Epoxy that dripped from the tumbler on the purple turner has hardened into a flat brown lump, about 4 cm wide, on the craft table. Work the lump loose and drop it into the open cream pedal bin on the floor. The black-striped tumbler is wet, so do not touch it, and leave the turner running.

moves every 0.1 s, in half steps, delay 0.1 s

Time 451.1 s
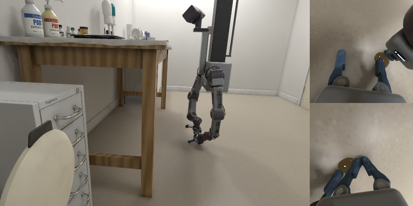C515 R596681638504595532512468594000e590591667 L585679620451556566581502559071e609595557

hold
hold
hold
hold
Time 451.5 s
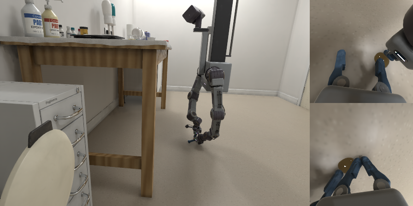C515 R596681638504595532512468594000e590591667 L585679620451556566581502559071e609595557

hold
hold
hold
hold
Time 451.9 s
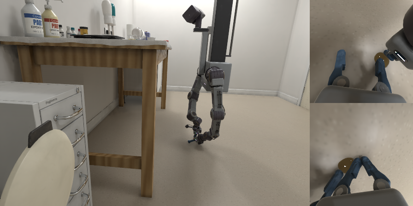C515 R596681638504595532512468594000e590591667 L585679620451556566581502559071e609595557

hold
hold
hold
hold
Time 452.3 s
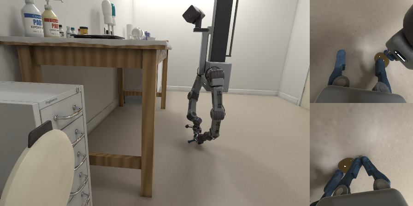C515 R596681638504595532512468594000e590591667 L585679620451556566581502559071e609595557

hold
hold
hold
hold
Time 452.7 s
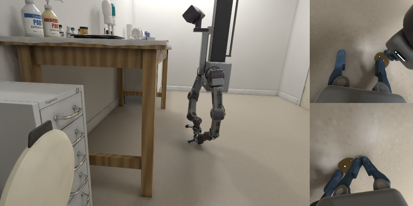C515 R596681638504595532512468594000e590591667 L585679620451556566581502559071e609595557

hold
hold
hold
hold
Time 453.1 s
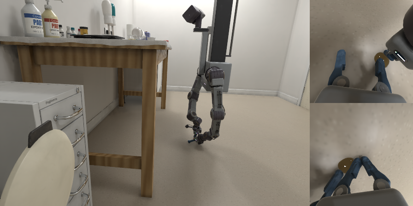C515 R596681638504595532512468594000e590591667 L585679620451556566581502559071e609595557

hold
hold
hold
hold
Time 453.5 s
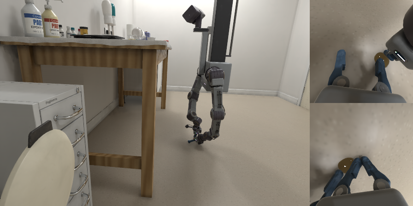C515 R596681638504595532512468594000e590591667 L585679620451556566581502559071e609595557

hold
L500500504
R502498505 L500500500
R501494507 L500498496
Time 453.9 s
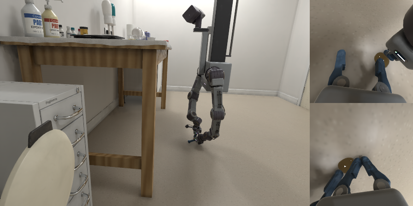C515 R596681638504595532512468594000e590591667 L585679620451556566581502559071e609595557

R500492509500502500500 L499498488
R502490510496504498500 L498496479499504502500
R503490512495508497500 L497494474497508503500
R502490519491514496500 L496490476491516505500
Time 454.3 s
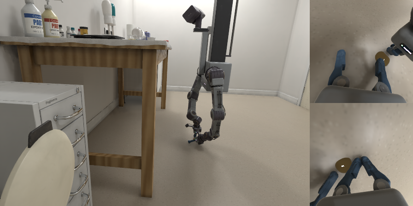C515 R596679640505595531513469594000e589591668 L585679618451556567582503558072e609594555

R503488523489520495500 L498486481488524508480
R503488528485522495500 L500486487482534509500
R504490528483524494540 L502486492482540511500
R506492525481526493540 L503488495480542510500
